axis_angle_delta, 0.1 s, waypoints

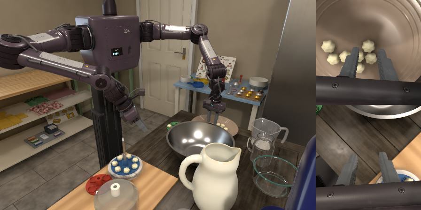R 438 -122 155, 27 46 -85, 87 -50 1, 35. L 526 298 54, 0 0 -100, -100 -8 0, 30. Base. Camera 1023 -602 618, -65 63 -43, 70 72 0

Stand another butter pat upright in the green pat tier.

right position: 0.0 -0.1 -0.1; rotation: 0.26 0.51 0.82 0.9
left position: 0.0 0.0 -1.9; rotation: 0.08 0.11 0.99 0.4
base: 0.0 0.0 0.0
